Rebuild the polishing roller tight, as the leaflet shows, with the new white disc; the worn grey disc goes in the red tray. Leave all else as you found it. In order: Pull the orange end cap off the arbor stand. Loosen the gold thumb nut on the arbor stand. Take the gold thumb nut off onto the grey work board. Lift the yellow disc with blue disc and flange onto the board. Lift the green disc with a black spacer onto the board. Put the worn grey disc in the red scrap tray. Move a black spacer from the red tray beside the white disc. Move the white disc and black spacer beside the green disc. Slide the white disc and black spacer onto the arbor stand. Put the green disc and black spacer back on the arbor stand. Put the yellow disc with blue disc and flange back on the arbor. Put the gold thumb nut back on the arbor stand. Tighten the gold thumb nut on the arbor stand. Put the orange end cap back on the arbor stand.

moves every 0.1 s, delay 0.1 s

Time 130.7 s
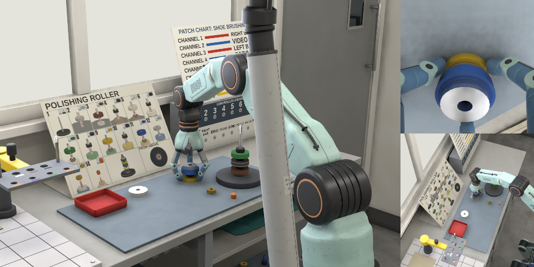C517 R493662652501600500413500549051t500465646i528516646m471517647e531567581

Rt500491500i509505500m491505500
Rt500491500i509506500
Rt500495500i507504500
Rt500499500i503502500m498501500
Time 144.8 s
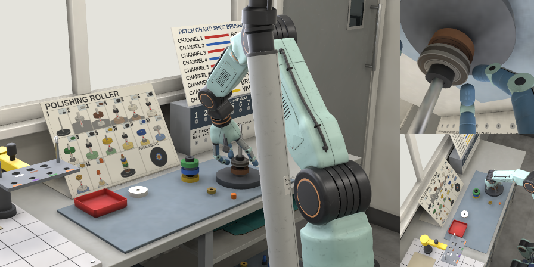C517 R526648655521591537413500549060t500418646i514507647m487508646e542544564

Rt500512504
Rt500513503i497499500m503498500
Rt500513502i497499500m503498500
Rt500513502i497499500m503498500
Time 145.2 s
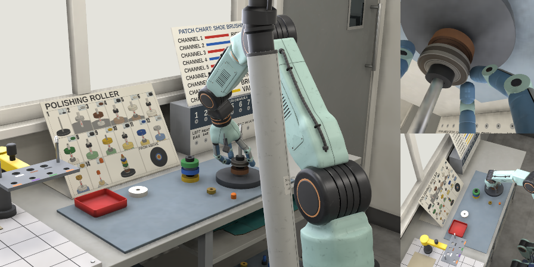C517 R526648655521590537413500549046t500431650i511506647m490506646e542544564

Rt500512501i497498500m503498500
Rt500513501i497498500
Rt500513501i497497499m502497500
Rt500514500i496495498m502496499
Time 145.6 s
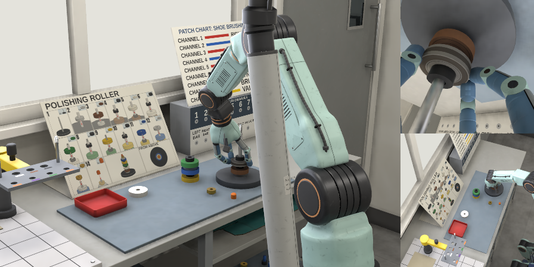C517 R526648655521590537413500549038t500440651i508506648m491506648e542544564

Ri496494497m503494498
Rt500514500i496492496m504493497
R499500501500499500500m504491496
hold
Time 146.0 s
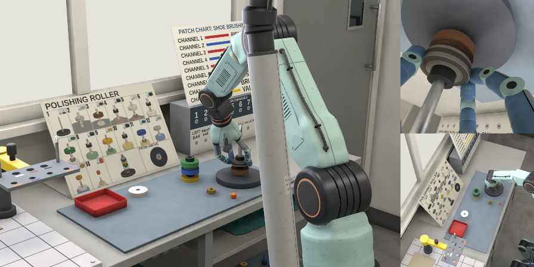C517 R526648655521591537413500549037t500441651i507506647m491506648e542544564

R500495500
R501488499
R501480499i499498499
R501474500m503493497
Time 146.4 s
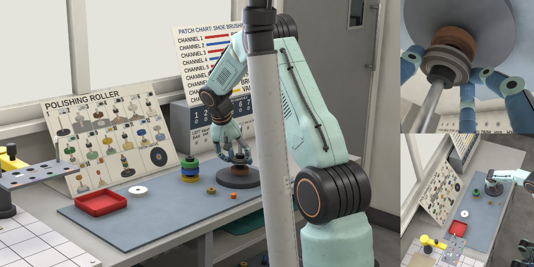C517 R526646654521591537413500549037t500440651i508505647m491505648e543543563

R501470501
R501469501
R500468500t500512500m504491496
R500468500
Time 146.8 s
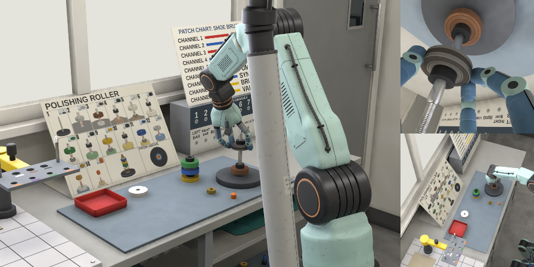C517 R526633654521591537413500549037t500442651i508507648m491507648e545539559

R501468501
R501469501
R500473501
R499480499
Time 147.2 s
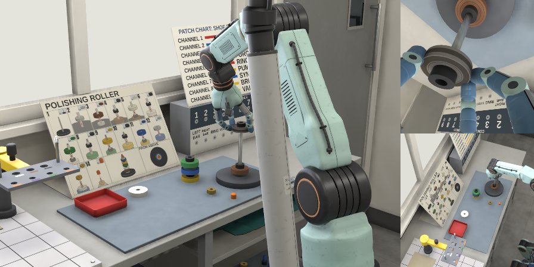C517 R527619655521591537413500549037t500442651i508507648m491507648e547536555

R493486496500498500500
R484491491500495500500
R474495485500492500500
R465497481500488500500
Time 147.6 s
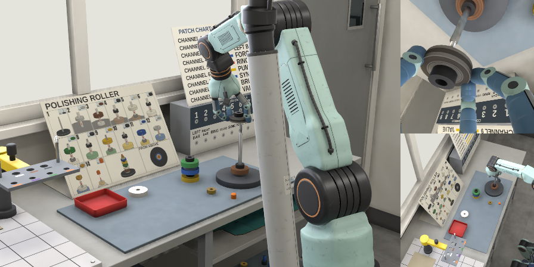C517 R523613653519591538411500545037t500442651i508507648m491507648e547534552

R460500478499485500500
R458502476499483500500
R459505476500481500500
R460506477500480500500
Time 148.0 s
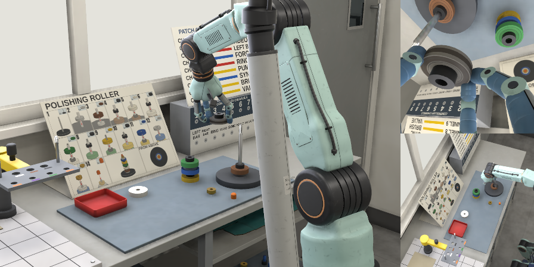C517 R507612643511591541403501526037t500442651i508507648m491507648e545533547

R462507478499479500500
R464508480499479501500
R466509481500480501500
R467510481500480501500
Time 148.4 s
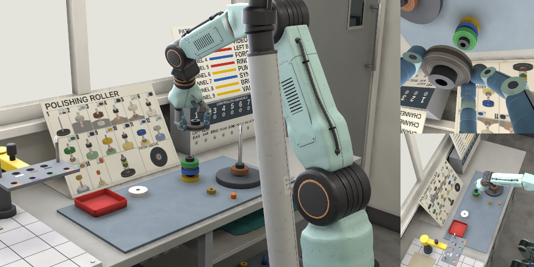C517 R490615633499591542400501495037t500442651i508507648m491507648e544532543

R467511481499480500500
R468511482499480500500
R469512483499480501500
R469513483500480501500
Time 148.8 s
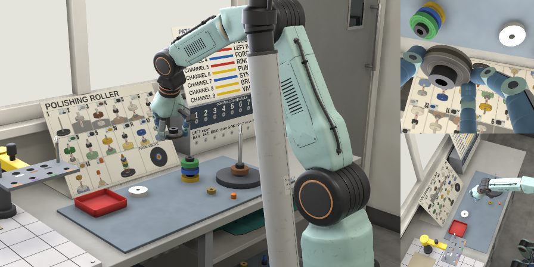C517 R475620625487591540406501466037t500442651i508507648m491507648e542532543

R468514482500480501500
R468515482499480500500
R468515482499480500500
R468517482500480501500
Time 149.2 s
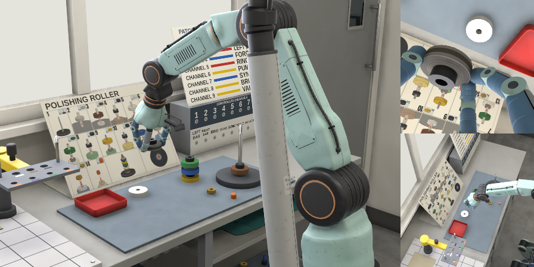C517 R461626617475591534421501439037t500442651i508507648m491507648e537534544

R466519482500480501500
R464520481499480501500
R464522480499481500500
R464524480500482501500
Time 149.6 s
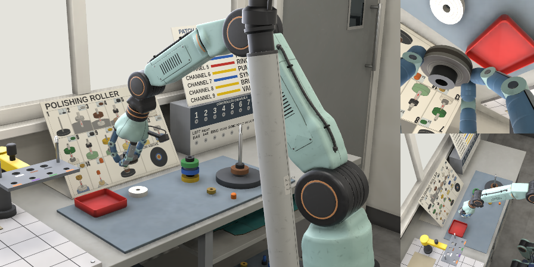C517 R447633609467591526439501420037t500442651i508507648m491507648e530539547

R466525482500484501500
R469524484500487501500
R477520488500491501500
R487515492500495500500
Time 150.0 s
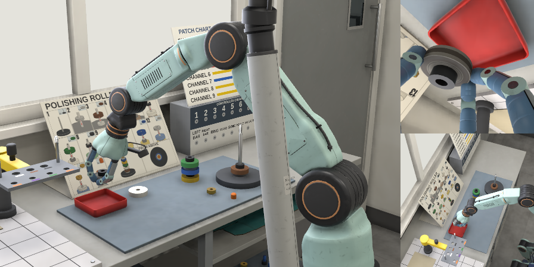C517 R430645599461591516464500407037t500442651i508507648m491507648e520546549

R494508496500497500500
hold
R500499500500500501500
hold
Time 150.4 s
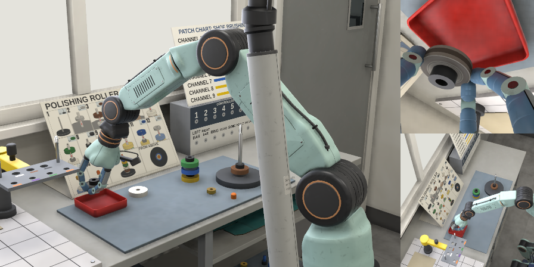C517 R427649597461591514469501405037t500442651i508507648m491507648e517549550

hold
R500508499500505500500
R500517498500509500500
R499520498500507500500
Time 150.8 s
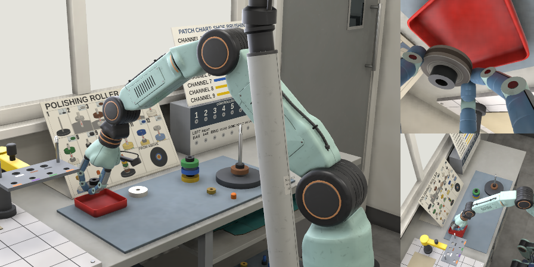C517 R427650597460591515466500406037t500442651i508507648m491507648e517549550

R500519500
R501516500
R500511500
hold
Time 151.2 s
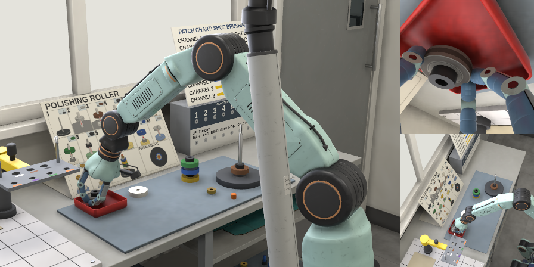C517 R427658597462591517460500408037t500442651i508507648m491507648e514552551

hold
R501500500
hold
Rt500488498i503502500m497502500
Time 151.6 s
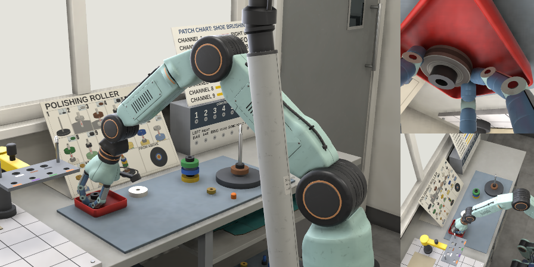C517 R427660597461591517460500408037t500442651i508507648m491507648e514553551

Rt500489498i503501500
Rt500489498i503501500m497501500
Rt500494498i504501500m497501500
Rt500500498
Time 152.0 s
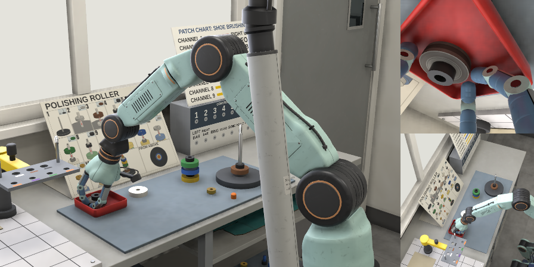C517 R427660597461591517460500408047t500431649i510508647m489508648e514553551

Rt500502499i502500500
Rt500505500
Rt500504500i501500500
Ri502500500
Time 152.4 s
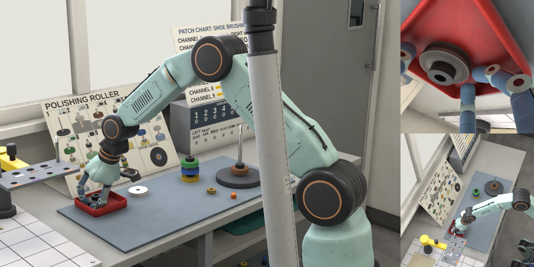C517 R427660597461591517460500408049t500432647i512508647m487508647e514553551

hold
Ri501500500
hold
Ri500501501
R500499500
R500492500i499501501
R500484500
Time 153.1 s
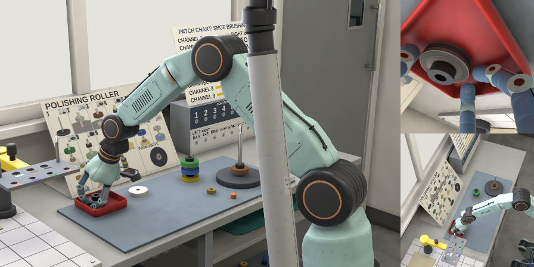C517 R427659597462591517460500408048t500435647i513509647m487508647e514553551

R500482500t500502500i500499500
R500485500t500504499i501499499
R500492500m499500499
hold
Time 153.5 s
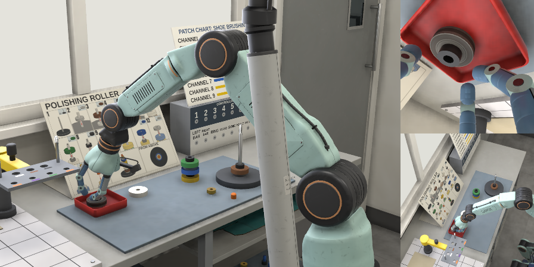C517 R427653597461591517460500408046t500437647i513508648m487508647e516550550

R500500500t500501500
hold
R500499500499500499500t500510500i514508500m487507500
R500495504497498494500t500516500i515509500m485508500
R501491509495496489500
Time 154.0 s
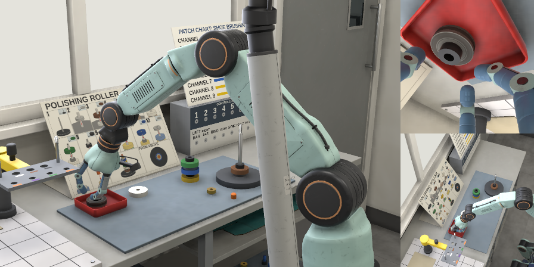C517 R427652597463592516460500408049t500444647i519511647m482511646e516550550

R501489510494495486500t500512500
R500489508494495485500t500512500
R499490507495496485500t500512500i501500500
R499492508495496485500t500506499i490494497m510495497
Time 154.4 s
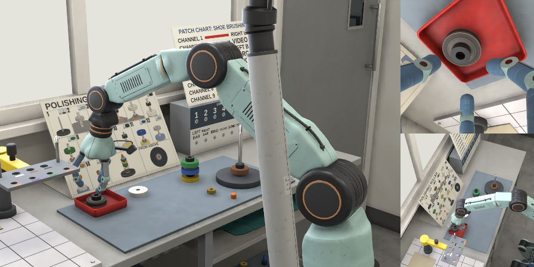C517 R428647600482598506467500406053t500461647i528517647m472516646e511557553

R500496508496496487500t500504500i501500500m500501500
R501501506497497490500i502501500
R501501503498498494500i505503501m495503501
Rm497501501
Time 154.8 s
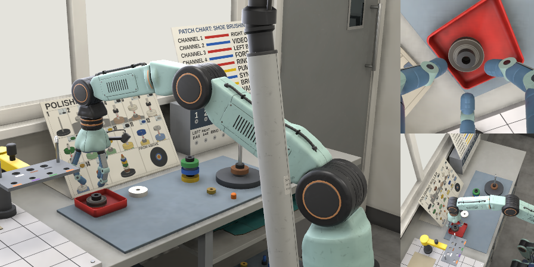C517 R429646603498600501472500404046t500467646i526515646m474515646e503570557

hold
R500501500
hold
hold
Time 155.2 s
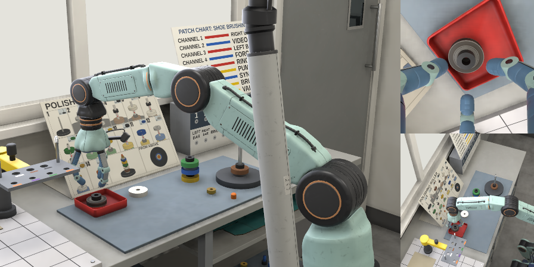C517 R429646603500600500472500404050t500467647i528516646m471517647e502572558

R501511501t500505500i496498500m505497500
R502523501
R501526501t500505500i496498500m505497500
R500521500t500505500i496497500m505497500
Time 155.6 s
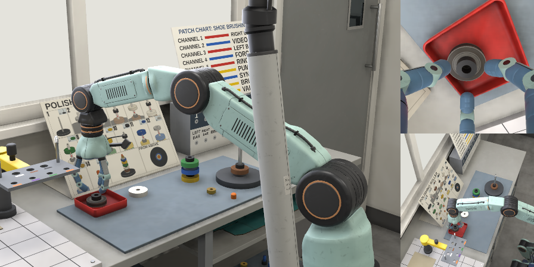C517 R429651603500600500472500404043t500471647i526515646m474515647e502573558

R500512500t500505500i496497500m505497500
Rt500505500i496497500m505497500
Rt500505500i496498500m505497500
Rt500505500i496498500m505497500
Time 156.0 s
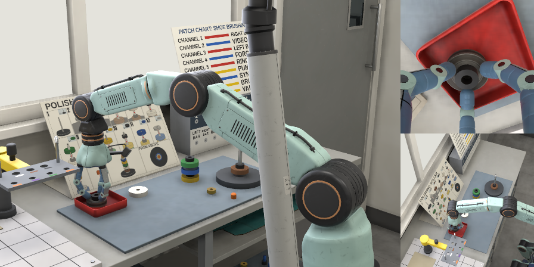C517 R429657603500600500472500404030t500477647i521512646m480511647e501575559

Rt500505500i496498500m505497500
Rt500505500i496498500m505497500
Rt500502499i497499499m504498498
Rt500505497i493496496m508496495
Rt500508495i489494494m512493493
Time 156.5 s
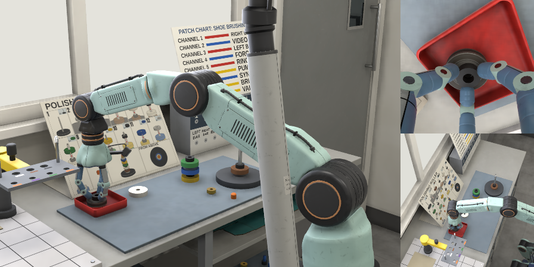C517 R429657603500600500472500404024t500481647i519511647m483510648e501574559

Rt500509496
hold
hold
R500495500
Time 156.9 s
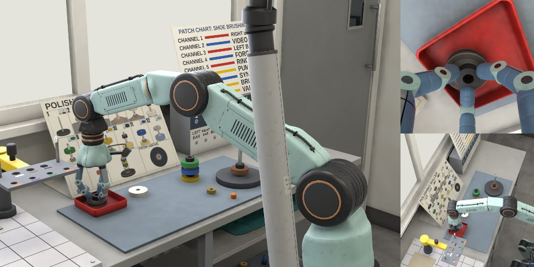C517 R429657603500600500472500404022t500481646i518510646m484509646e501574559

R501490501500501500500
R507487507500506500500
R515486515500512500500
R526487525500523500500
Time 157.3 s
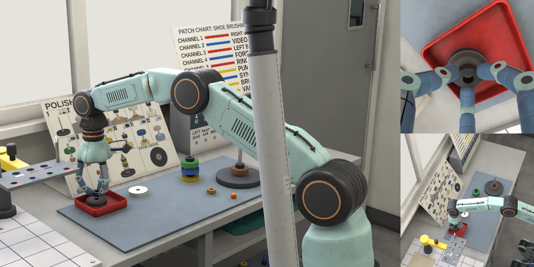C517 R430653604500600500469500405022t500481646i518510646m484509646e502573559

R533489531500532499500
R535491534500534499500
R534494532500531500500
R526499525500523500500
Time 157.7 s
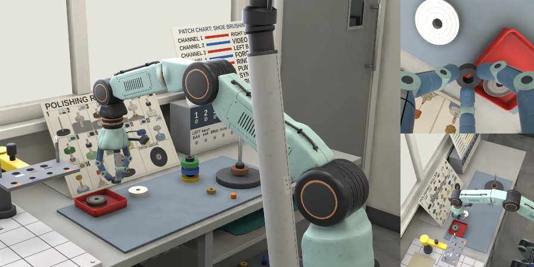C517 R443648617500600500432500426022t500481646i518510646m484509646e509568564

R518504517500514499500
R508504508500506499500
R502501502
R500500500501500500500
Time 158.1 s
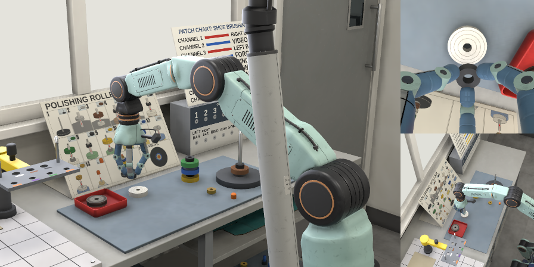C517 R451649625500600499417500444022t500481646i518510646m484509646e513568567

hold
hold
R506507497
R511514494
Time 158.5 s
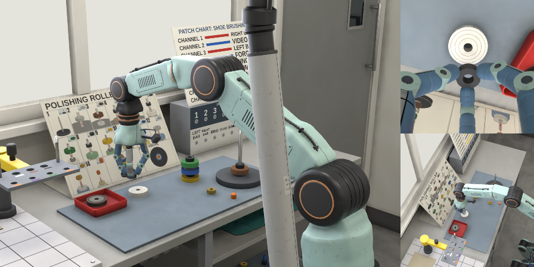C517 R451649625500600500417500445022t500481646i518510646m484509646e513567567

R511516494
R508515495
R504513498
R501510500
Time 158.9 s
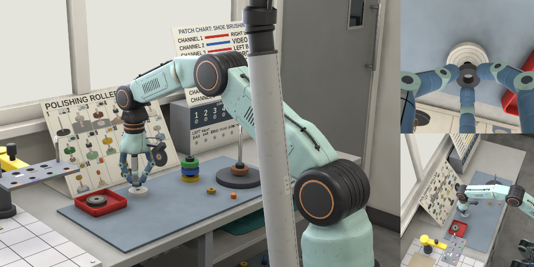C517 R455655623500600500417500444022t500481646i518510646m484509646e515564566

R500506500
hold
hold
Rt500506497i492496496m508494496
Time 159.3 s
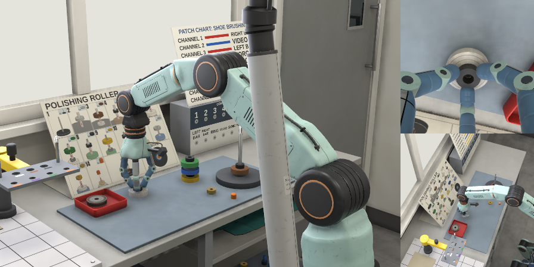C517 R456658623500600500417500445022t500481646i518510646m484509647e515565567

Rt500502499i497498499m503498499
Rt500499500i501501500m499501500
Rt500497500i503502500m497502500
Rt500495500i504503500m496503500
Rt500482500i515509500m484509500
Rt500475500i520512500m478513500
Rt500480500i516509500m481511500
